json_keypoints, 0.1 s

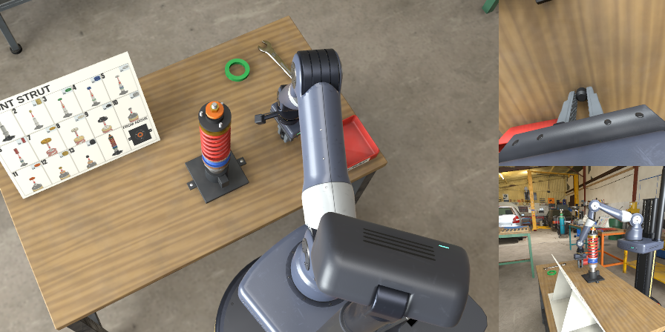R 454 -260 17, 0 -1 -100, 99 -14 0, 21. Base. Camera -39 360 1584, 28 -28 -92, -64 -77 4
{"arm": {"points": [453.8, -259.2, 137.3, 433.8, -257.0, 17.2, 474.4, -262.8, 17.4]}, "base": [0.0, 0.0, 0.000]}

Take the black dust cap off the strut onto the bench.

{"arm": {"points": [454.1, -258.9, 133.6, 436.4, -257.1, 13.5, 472.7, -262.2, 13.7]}}
